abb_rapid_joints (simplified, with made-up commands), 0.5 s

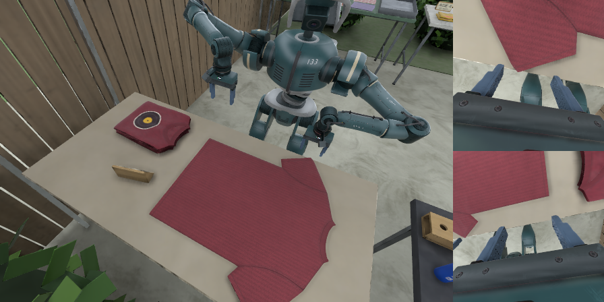R joints 141 48 -124 114 -58 84 -126, 387 -217 1119, 0 1 -100, 0 -100 -1, 79. L joints 63 61 -80 142 72 -92 79, 274 200 905, -1 0 -100, -1 -100 0, 83. Torso joints 408. Base. Camera 1038 135 1661, -57 -29 -77, -47 88 2
T_ROB_R: MoveAbsJ [140.6,48.5,-124.1,113.8,-58.3,84.3,-126.2], v10, fine, tool0;
T_ROB_R: g_MoveTo 78.7;
T_ROB_L: MoveAbsJ [63.4,61.2,-80.0,141.6,72.2,-91.7,78.7], v10, fine, tool0;
T_ROB_L: g_MoveTo 83.2;
Set_torso [408.2];
Set_base [0.0,0.0,0.0];

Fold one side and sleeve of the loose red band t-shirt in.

T_ROB_R: MoveAbsJ [124.0,60.0,-123.1,120.7,-76.8,79.4,-125.0], v300, fine, tool0;
T_ROB_R: g_MoveTo 59.3;
T_ROB_L: MoveAbsJ [59.8,61.0,-82.9,140.2,66.5,-88.9,78.3], v60, fine, tool0;
T_ROB_L: g_MoveTo 65.9;
Set_torso [409.7];
Set_base [-0.2,0.0,0.0];
